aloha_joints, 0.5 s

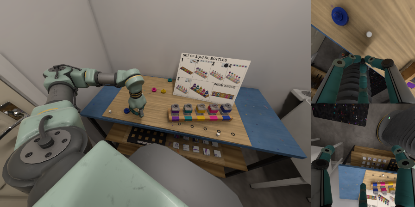R joints -7 112 22 118 -101 112 87, 334 -419 279, 0 0 -100, 0 100 0, 142, tips 0 -82 147, 71 41 147, -71 41 147. L joints 77 70 -84 130 -131 107 27, 357 325 68, 0 0 -100, 100 2 0, 11, tips 0 12 146, 12 -7 146, -12 -7 146. Torso joints 346. Base. Head 32 47. Camera 91 43 560, 57 37 -73, 54 -84 0
[1.345, 1.224, -1.467, 2.271, -2.294, 1.863, 0.473, 0.07, 0.000, 0.012, 0.146, 0.012, -0.007, 0.146, -0.012, -0.007, 0.146, -0.120, 1.955, 0.386, 2.052, -1.758, 1.962, 1.519, 1.00, 0.000, -0.082, 0.147, 0.071, 0.041, 0.147, -0.071, 0.041, 0.147, 0.346, 0.000, 0.000, 0.000, 0.565, 0.820]

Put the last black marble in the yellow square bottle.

[1.535, 0.811, -1.425, 2.035, -2.249, 2.086, 0.534, 0.00, 0.000, 0.003, 0.141, -0.001, 0.000, 0.139, 0.001, 0.000, 0.139, -0.117, 1.953, 0.385, 2.054, -1.759, 1.963, 1.519, 1.00, 0.000, -0.082, 0.147, 0.071, 0.041, 0.147, -0.071, 0.041, 0.147, 0.346, 0.000, 0.000, 0.000, 0.565, 0.820]
